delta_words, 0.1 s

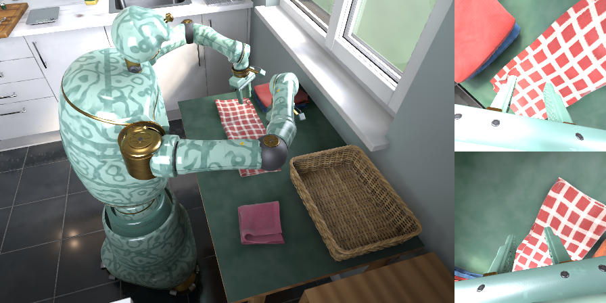R 171 752 802, 1 100 1, -63 1 -78, 44. L 61 758 1034, 13 99 4, -62 11 -78, 44. Base. Camera 840, -1 72 69, 100 2 0

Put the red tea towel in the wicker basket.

R left 11 away 44 ccw 21 tipleft 5 L left 22 down 1 near 54 tipnear 3 ccw 22 tipleft 1 B500500500
